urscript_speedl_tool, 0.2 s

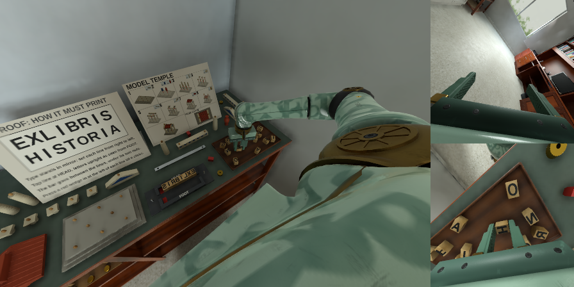R 116 553 421, 1 100 -1, -99 1 -15, 29. L -239 755 -382, 29 25 -92, -66 -65 -38, 110. Base. Head -38 51. Camera 1381, 0 78 63, 100 0 0

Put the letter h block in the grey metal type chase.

speedl(in_tool([0.000, 0.000, 0.002, 0.00, 0.00, -0.02]), a=5) # right
rq_move(218) # right
speedl(in_tool([0.000, 0.000, 0.000, 0.00, 0.00, 0.00]), a=5) # left
rq_move(0) # left
set_base([0.000, 0.000, 0.00])
set_head([0.00, 0.00])
